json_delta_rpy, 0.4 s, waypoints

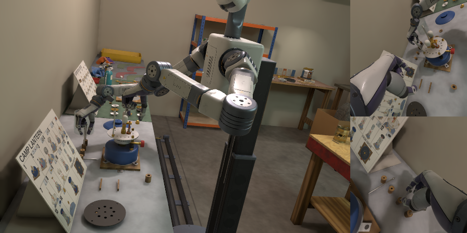R 655 -68 917, -5 22 -97, 87 48 6, 10, tips 15 29 125, 16 65 125, 7 43 75, -10 40 66, -22 39 59. L 446 216 1132, 0 0 -100, -70 71 0, 28, tips 15 -17 124, 15 -76 126, 6 -43 74, -10 -40 66, -21 -40 59. Base. Camera 513 1325 1538, -19 -92 -33, -98 14 15

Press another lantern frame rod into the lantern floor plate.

{"right": {"position": {"x": 0.1, "y": 0.2, "z": 0.2}, "grip": 0.00, "thumb": {"thumb_x": 0.1, "thumb_y": 8.9, "thumb_z": 0.1}, "index": {"index_x": 0.0, "index_y": -7.7, "index_z": 0.1}, "middle": {"middle_x": 0.0, "middle_y": 0.1, "middle_z": 0.2}, "ring": {"ring_x": 0.0, "ring_y": 0.2, "ring_z": -0.2}, "little": {"little_x": 0.2, "little_y": 0.1, "little_z": -0.4}}, "left": {"position": {"x": 0.1, "y": 0.2, "z": -0.2}, "thumb": {"thumb_x": -0.2, "thumb_y": 0.1, "thumb_z": 0.4}, "index": {"index_x": -0.1, "index_y": -0.4, "index_z": 0.3}, "middle": {"middle_x": -0.3, "middle_y": -0.3, "middle_z": -0.7}, "ring": {"ring_x": 0.0, "ring_y": 0.0, "ring_z": 0.3}, "little": {"little_x": -0.5, "little_y": 0.0, "little_z": 0.2}}}
